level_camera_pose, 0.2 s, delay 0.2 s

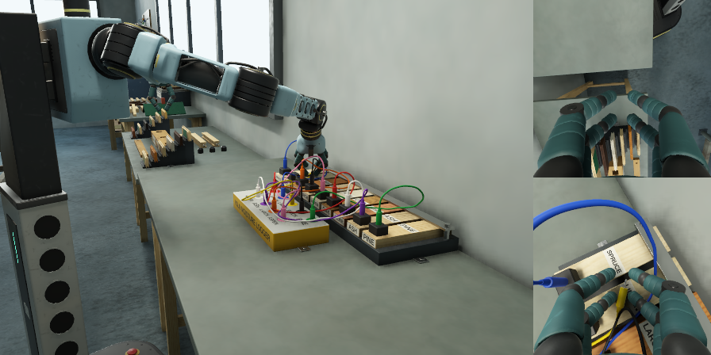R 131 344 1335, 6 87 49, 99 0 -11, 16, tips 19 -16 131, 19 16 131, -19 16 131, -19 -15 131. L -392 192 1682, 2 100 -9, -97 0 -26, 14, tips 19 15 131, 19 -15 131, -19 -15 131, -19 15 131. Base. Camera 419, 0 27 96, 100 2 0
R533586584506587549599500489016t500500500i500500500m500500500r500500500 L402548670502600491403500474014t500500500i500500500m500500500r500500500 B500500500

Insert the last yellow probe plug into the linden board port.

R533586584506587550599500489000t500509500i500492500m500494500r500505500 L402548670502600491403500474013
